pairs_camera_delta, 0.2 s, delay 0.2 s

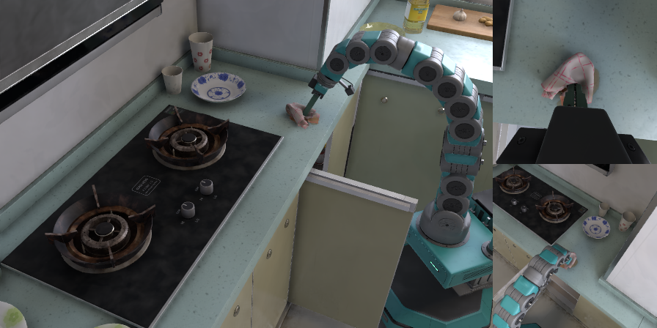R 200 -176 1711, -36 62 70, 38 -59 71, 2. Camera 1782, 1 -77 -64

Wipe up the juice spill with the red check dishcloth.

position x=-16 y=+36 z=-41 rotation rx=-0.1 ry=+0.1 rz=-0.2 grip=-2
